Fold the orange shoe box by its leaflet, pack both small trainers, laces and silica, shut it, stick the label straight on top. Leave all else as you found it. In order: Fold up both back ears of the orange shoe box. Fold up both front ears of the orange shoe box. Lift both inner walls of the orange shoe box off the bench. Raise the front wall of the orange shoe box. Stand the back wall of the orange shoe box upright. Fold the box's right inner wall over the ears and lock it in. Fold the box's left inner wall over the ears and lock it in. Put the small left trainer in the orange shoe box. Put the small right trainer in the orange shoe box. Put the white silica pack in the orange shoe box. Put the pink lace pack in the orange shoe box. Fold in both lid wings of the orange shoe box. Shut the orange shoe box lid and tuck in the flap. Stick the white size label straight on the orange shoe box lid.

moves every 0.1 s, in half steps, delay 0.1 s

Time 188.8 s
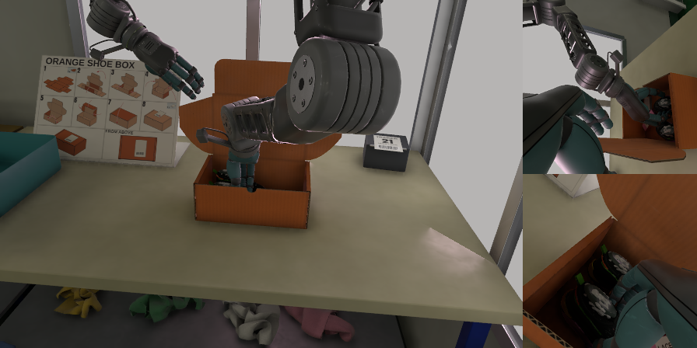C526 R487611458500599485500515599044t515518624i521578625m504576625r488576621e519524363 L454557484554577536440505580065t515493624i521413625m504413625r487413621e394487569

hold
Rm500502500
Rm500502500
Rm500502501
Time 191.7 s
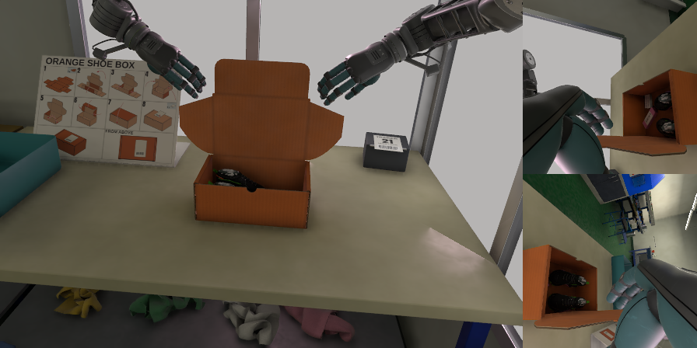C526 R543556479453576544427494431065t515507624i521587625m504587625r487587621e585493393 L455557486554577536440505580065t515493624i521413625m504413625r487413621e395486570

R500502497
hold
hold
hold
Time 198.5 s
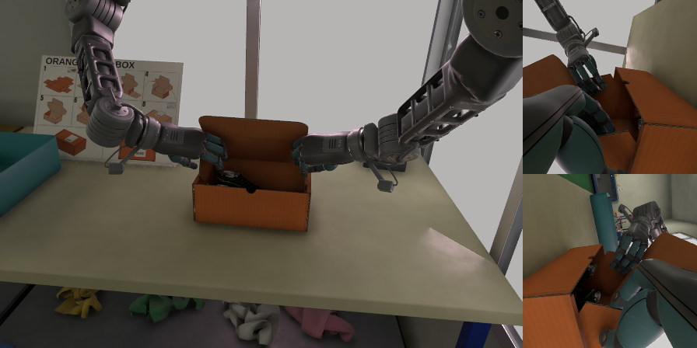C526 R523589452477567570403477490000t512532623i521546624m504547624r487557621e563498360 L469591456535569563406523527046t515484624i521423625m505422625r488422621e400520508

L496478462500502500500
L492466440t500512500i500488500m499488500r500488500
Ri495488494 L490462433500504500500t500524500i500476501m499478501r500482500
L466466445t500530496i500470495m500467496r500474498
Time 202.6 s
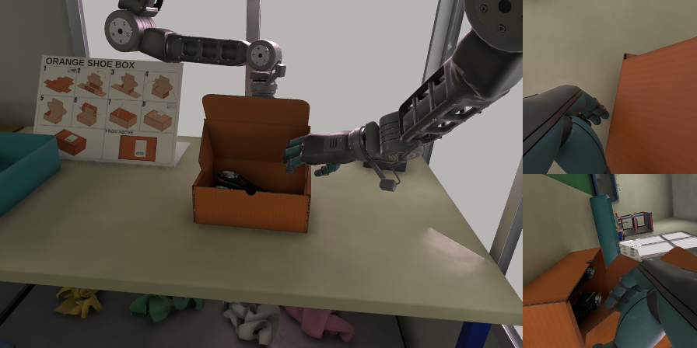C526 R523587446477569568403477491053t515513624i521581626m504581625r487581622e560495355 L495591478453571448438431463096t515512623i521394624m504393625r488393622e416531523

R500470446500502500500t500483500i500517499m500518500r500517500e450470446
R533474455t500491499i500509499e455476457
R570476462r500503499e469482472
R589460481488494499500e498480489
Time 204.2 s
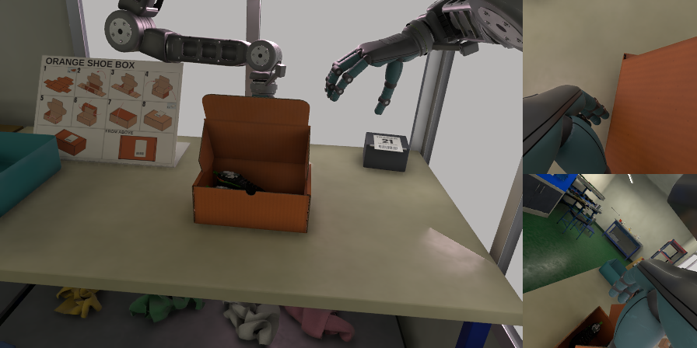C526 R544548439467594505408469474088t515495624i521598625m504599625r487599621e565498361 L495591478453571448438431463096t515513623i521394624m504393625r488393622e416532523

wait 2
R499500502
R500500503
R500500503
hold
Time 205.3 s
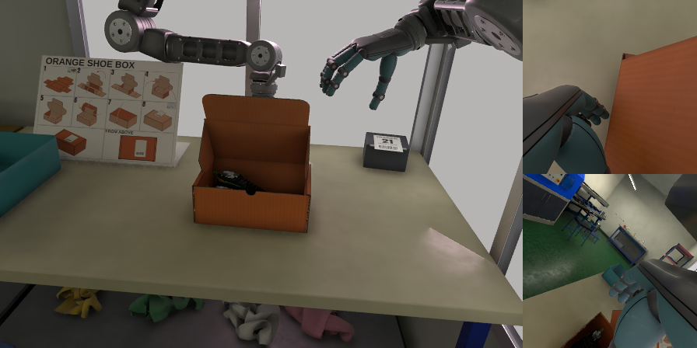C526 R539544442467594496411468468088t515495624i521598625m504599625r487599621e568502369 L495591478452571448438431463096t515513623i521394624m504393625r488393622e416531523

R412484515484480498500e526518562
R397494515487486498500e516524562 L500500500
R388502514492488497500e509530562
R392508508494490495500e496538559
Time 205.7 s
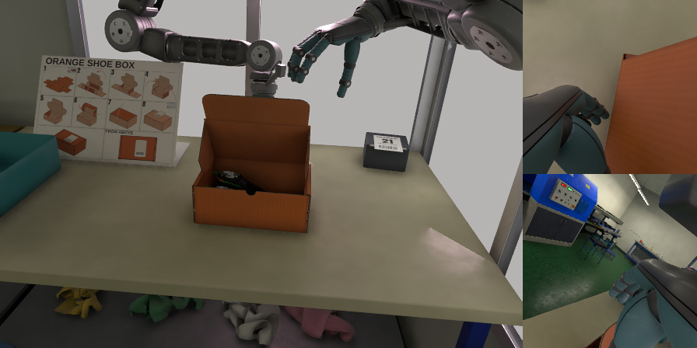C526 R521542445471594482415466460088t515495624i521598625m504599625r487599621e573507382 L495591478452571448438431463096t515513623i521394624m504393625r488393622e416531523

R409516502496490495500
R428528494499492492500
R454544471505494484500
R475556449509496474500
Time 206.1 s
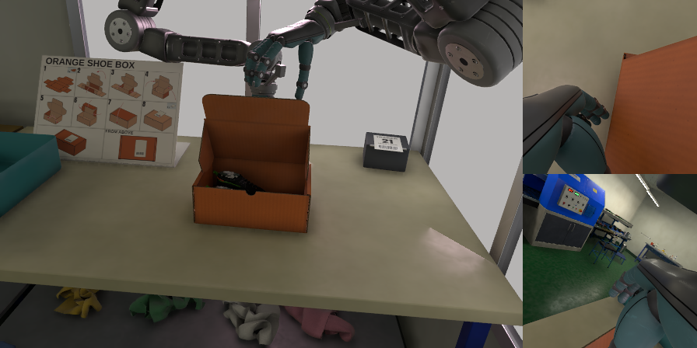C526 R504546444478595478416470455088t515495624i521598625m504599625r487599621e569514388 L495591478452571448438431463096t515513623i521394624m504393625r488393622e416531523

R486564438511498468500
R488566439511500468500 L500502497
R489570444511500468500 L497502498501498498500
R489572447510500470500 L498500496t500499500m500501500
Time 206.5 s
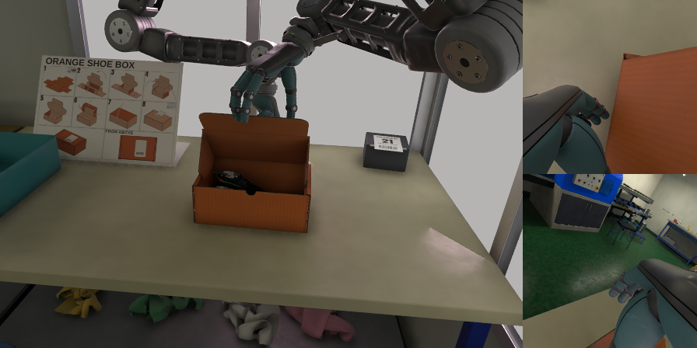C526 R501559433499599485412492452088t515495624i521598625m504599625r487599621e566512378 L495592478453571448438431463096t515513623i521394624m504393625r488393622e416531523

R490578453510500473500 L496500495501496498500
R494580458509502474500 L498502496502496497500
R493584465508504476500 L498502493502496497500
R494586471507504478500 L496502495502498497500
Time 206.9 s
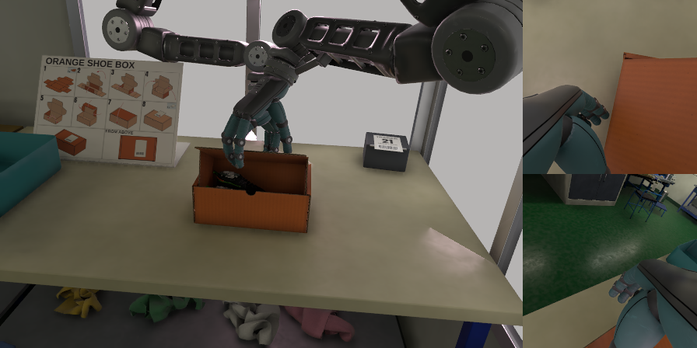C526 R500575424519598491413512453089t514495624i521598625m504599625r487599621e561512372 L495592477455572447437433461096t515511623i521394624m504394625r488393622e415531522

R495588476504504481500t502500501
R496588482504506485500 L498500499
R498584489506506489500
R501576496508506493500t503501500
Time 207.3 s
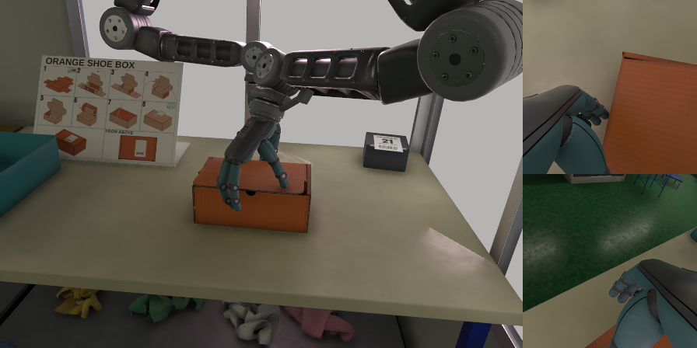C526 R499593420531595492413525457089t514495625i521598625m504599625r487599621e557515371 L494592476456573448437434460096t515511623i521394624m504394625r488393622e414530522

R499566504509508494500
R499552514508510496500
R501526516507510498500t501502500
R504504515507510498500
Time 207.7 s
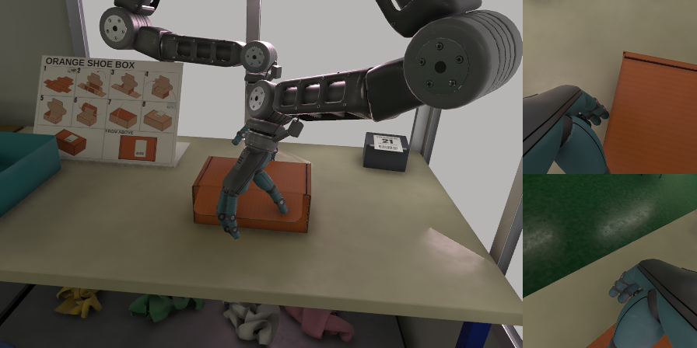C526 R499604421535593496413531463092t517492624i521598625m504599625r488599621e554518372 L494592476456573448437434460096t515511623i521394624m504394625r488393622e414530522

R502488514506510499500t499505500
R501484516506510499500t499504500r499499501
R501480518506508499500t499500500 Li501502501
R503478520507506498500t499498500 Li502504502
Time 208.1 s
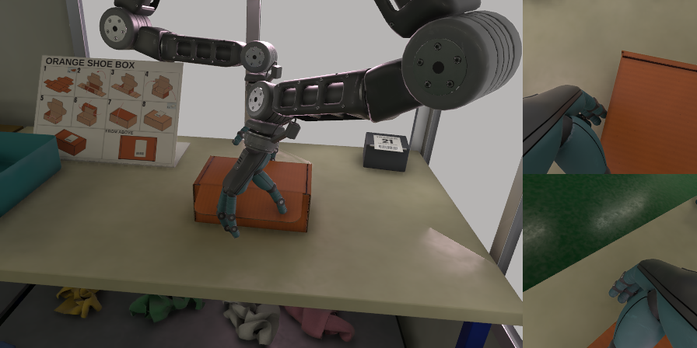C526 R499603423537593497411534469086t516497624i521598625m504599625r490602621e554517371 L494592476457574448437434459096t515511623i520391623m504394625r488393622e414530522

R503474522507506498500r497495501
R505472524507506498500 Li502507503
R505472526507504498500r496493502 Li503509503
R507474528508504499500r496492502 Li504510504
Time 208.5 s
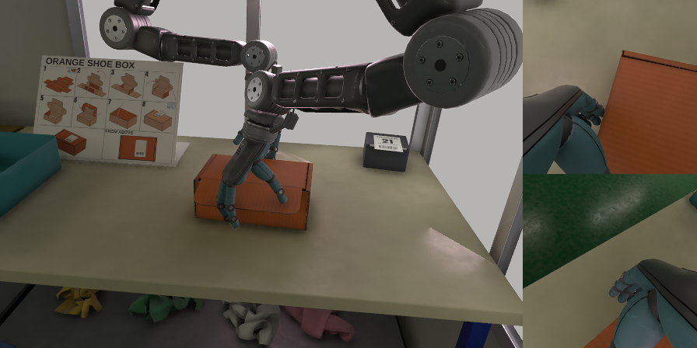C526 R499598425538593500411536471089t515495624i521598625m504599625r490603620e554516370 L495592477457574448437435458096t515511623i518389622m504394625r488393622e414530522

R508474533 Li504512504
R509474534509506502500r495491502 Li505514505
R510474537509506502500r495490503 Li505516506
R509476534509506504500r495490503 Li505517506
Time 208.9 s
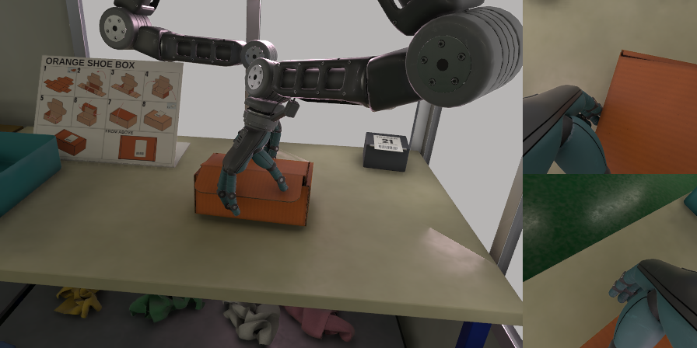C526 R499593429537593504411537472089t515494624i521598625m504599625r490602621e555516370 L495592478458575449437435457096t515512623i519388622m504394625r488393622e414530522

R508480533508504509500r494491502 Li505517505
R505482531508502513500t498504501 Li504515504
R504484528505500516500r497497500
R505486526504498518500t497504501r498500499 Li502508502
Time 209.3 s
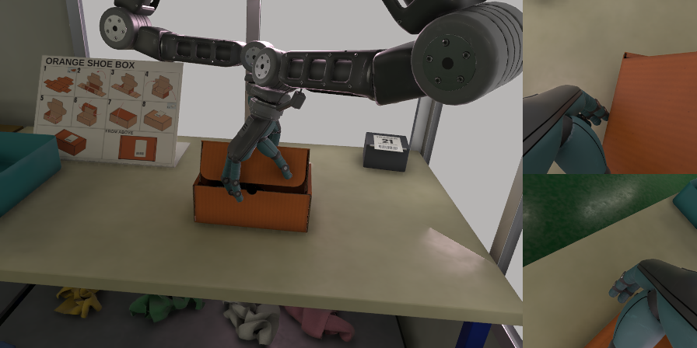C526 R500590435533594508409534474090t517493624i521598625m504599625r485593623e557515371 L494592477457574448437434458096t515511623i523400626m504394625r488393622e414530522

R505490524505494521500r498502499 Li501505501
R505492521506492522500t496503500r499503499 Li501503500
R505492516507492525500r500503500
R504494511504490525500t495501500r503503500 Li501503501
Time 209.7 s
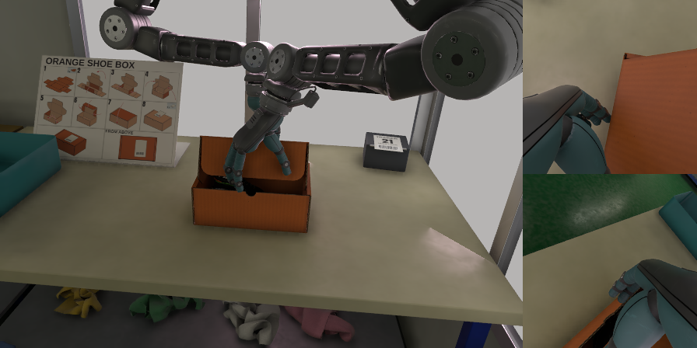C526 R501588439520597513407523472087t518497625i521598625m504599625r483595622e561512371 L494592476456573448438434459096t515511623i522401626m504394625r488393622e414530522

R504496508503492517500t494500500r504503500 Li500504501
Rt494500500 Li500505501
Rt494499499 Li500506501
Rt494499499 Li501507502
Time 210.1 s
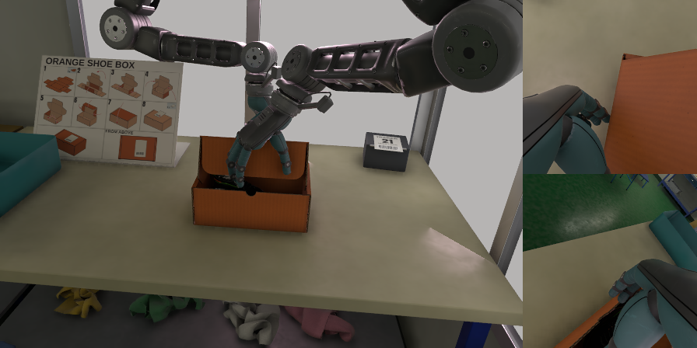C526 R501588440510598515406514469087t516497625i521598625m504599625r487598622e562511371 L494592476456573448438434459096t515511623i521401626m504394625r488393622e414530522

Rt494499499 Li501508502
Rt494499499 Li501507501
Rt494498499 Li502504501
hold
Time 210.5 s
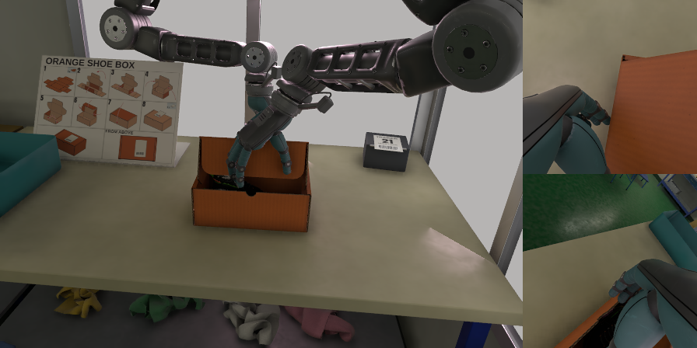C526 R501588440510598515406514469087t515496624i521598625m504599625r487598622e562511371 L494592477456573448437434459096t515511623i520405627m504394625r488393622e414530522

Li502503501
Rt494499500 Li502502500
hold
Li502501500
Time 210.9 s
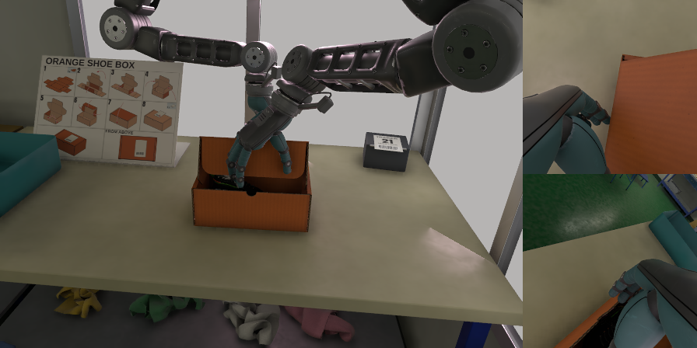C526 R501588440510598515406514469089t514495625i521598625m504599625r487598622e562511371 L494592476456573448438434459096t515511623i521403626m504394625r488393622e414530522

hold
Rt496499499
Li502503501
Li502504501
Rt497500499 Li501505501
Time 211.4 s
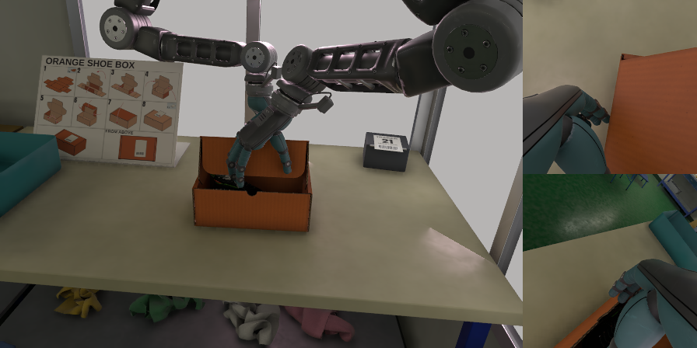C526 R501588440510598515406514469089t514495624i521598625m504599625r487598622e562511371 L494592476456573448438433459096t515511623i521401626m504394625r488393622e414530522

hold
hold
Li501505501
Rt497500500
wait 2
Rt497501500
hold
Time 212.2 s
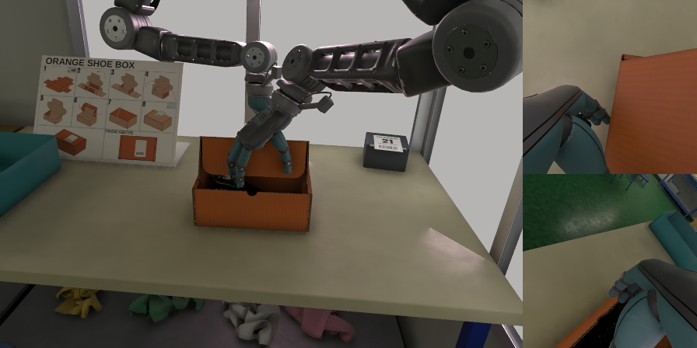C526 R501588440510598515406514469089t515495624i521598625m504599625r487598622e562511371 L494592476456573448437434459096t515511623i521403626m504394625r488393622e414530522

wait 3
Li502504501
hold
hold
Rt496501500 Li501503501
hold
Li501503500
R499498502 Li501502500
Rt496500500
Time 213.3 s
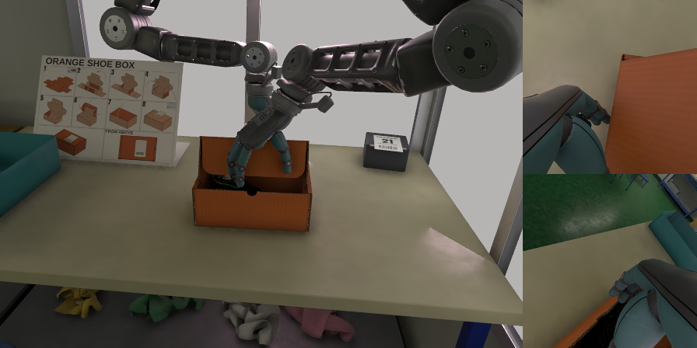C526 R501588440510598515406514468088t515495624i521598625m504599625r487598622e562511371 L494592476456573448437434459096t515511623i521402626m504394625r488393622e414530522

hold
hold
R501504496501492508500t496500500 L498502493506490492500
R504510491503484517500 L492506487512480484500t500500501i501506502r500501500
R508514486505480521500 L489508482515478479500
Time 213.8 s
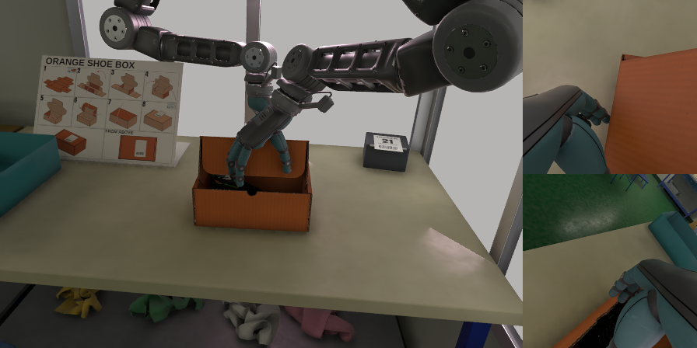C526 R501588440506599516407511466088t515495625i521598625m504599625r487598622e563510371 L494593476461576448437437455096t515511623i521402626m504394625r488393622e411528520

R507516488506482519500 L489508484514480481500i501505501
R506514489506486515500 L492508487512486484500i501504500
R503512490506488512500t497499499 L492508487510490487500t501499500i501500500r500503500
R503510490506490509500t497498499 L494506488510494487500t501497501i500495499m500501500r500501500
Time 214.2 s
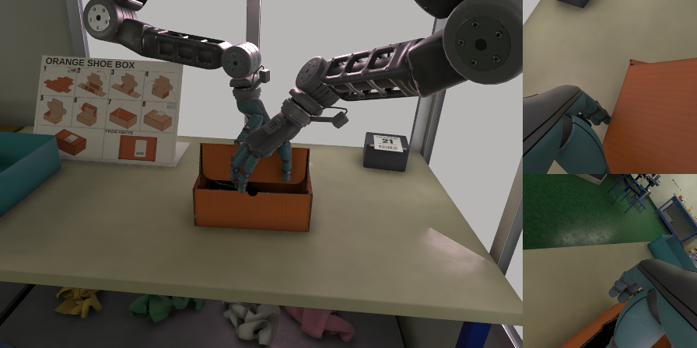C526 R502591437492598520410502456087t514497625i521598625m504599625r487598622e564507370 L493594474477584452437449441096t514513622i521404626m504394625r488394622e405524517

R503510490505492506500 L496506489511494488500i500494498r500499500
R501508488505492504500t497497499 L496508492511494488500t502497501
R503504482t497496499 L496510492510496490500i500496499
R509490457500500500500 L495510494510496490500t503497501
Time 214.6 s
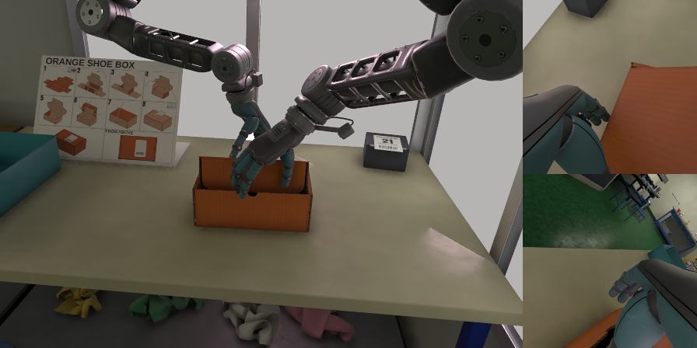C526 R502593435487597522413500451087t515497625i521598625m504599625r487598622e564506368 L493595473485589456436458436096t513512623i521398625m504395625r488394622e403522515

R521476431498510499500t497496499 L496510492513496490500t503497501
R538472441494534495500t498496499 L496510492514496488500
R555476476487558490500t501500500 L498510493514496488500t502496501i500501500m500501500r500501500
R567480507484574488500t502501500 L498508496511496488500
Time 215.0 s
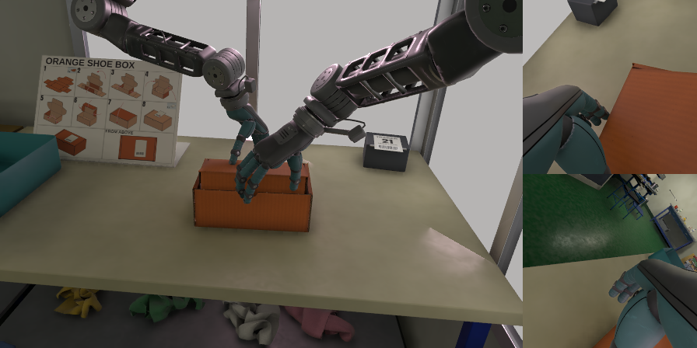C526 R508589425492597521407500464090t512493624i521598625m504599625r487598622e563493356 L493597472493593463435467432096t515511623i521396625m504395625r488394622e401521513

R571482518481582489500t502502500 L498508496511496488500r500501500
R575484520479586492500 L498510496514498488500
R577484524479586495500 L498510496514498488500t502495501m500501500r500501500
R578484523480584497500 L499510494514498488500
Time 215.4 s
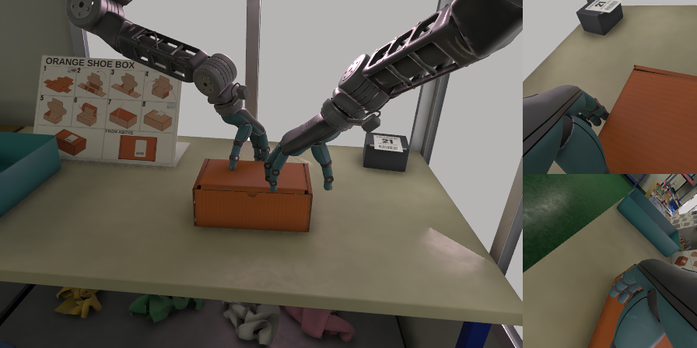C526 R523585427507599507402506521088t514495624i521598625m504599625r487598622e562484351 L492598472500596470434478428096t515510623i521397625m504396625r488395622e400520511

R579484521480584500500 L501510496514500488500t502495501
R579486521479586505500 L500512497514500488500
R582486521480586507500 L497516498514500488500
R581486525484582508500 L495518496513500490500
